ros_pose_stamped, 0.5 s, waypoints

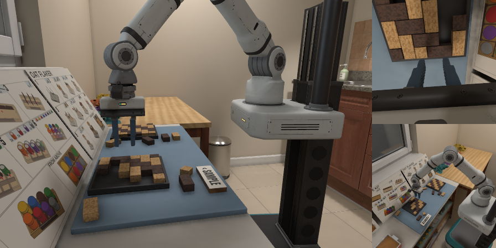R 557 305 77, 0 0 -100, 99 15 0, 31. Camera 431 945 278, -6 -97 -23, -100 6 1
pose: {position: {x: 0.5573, y: 0.3053, z: 0.0774}, orientation: {x: -0.652, y: -0.758, z: -0.002, w: 0.001}}
gripper: {position: 0.0313}

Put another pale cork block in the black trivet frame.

pose: {position: {x: 0.4505, y: 0.1301, z: 0.0767}, orientation: {x: -0.652, y: -0.758, z: 0.001, w: 0.001}}
